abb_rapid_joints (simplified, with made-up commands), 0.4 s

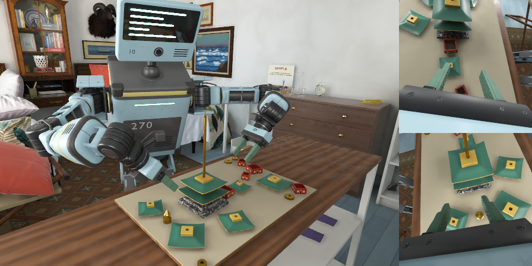R joints 108 26 -70 71 -67 84 -68, 574 -58 125, -24 62 -75, 93 36 0, 65. L joints 128 76 -102 114 -55 58 -57, 457 267 123, 8 -67 -74, -99 -12 0, 62. Torso joints 362. Base. Camera 1223 -213 477, -89 35 -29, 37 93 2
T_ROB_R: MoveAbsJ [108.0,25.5,-70.1,71.1,-66.8,83.9,-67.6], v10, fine, tool0;
T_ROB_R: g_MoveTo 65.1;
T_ROB_L: MoveAbsJ [128.0,76.3,-101.8,113.9,-55.4,58.1,-57.2], v10, fine, tool0;
T_ROB_L: g_MoveTo 62.1;
Set_torso [362.1];
Set_base [0.0,0.0,0.0];

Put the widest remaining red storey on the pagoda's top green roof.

T_ROB_L: MoveAbsJ [123.9,85.7,-100.4,109.4,-50.9,69.9,-76.9], v300, fine, tool0;
Set_base [-0.2,-0.1,0.0];
